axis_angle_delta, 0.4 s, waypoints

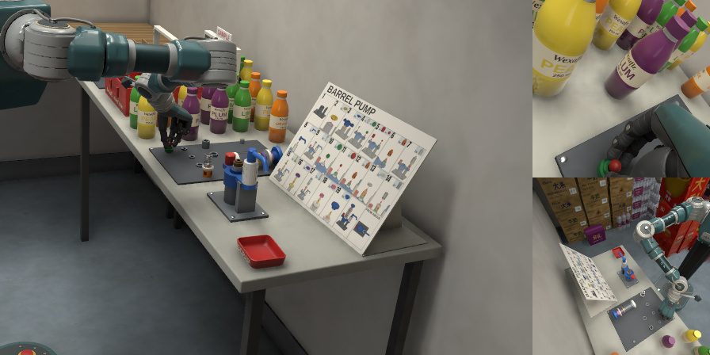R 536 50 37, 0 0 -100, 97 24 0, 10, tips 16 33 125, 24 58 126, 7 57 125, -10 41 61, -21 39 56. Base. Camera -603 -1378 763, 67 62 -40, 71 -70 11

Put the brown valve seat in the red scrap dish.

position: 0.0 -0.1 1.2; rotation: -0.90 -0.42 0.14 0.1; gripper: 3.5; thumb: 0.0 -1.3 0.0; index: -0.1 1.5 0.0; middle: 0.0 1.6 0.0; ring: 0.0 0.0 0.2; little: 0.0 0.0 0.2
base: 0.0 0.0 0.0
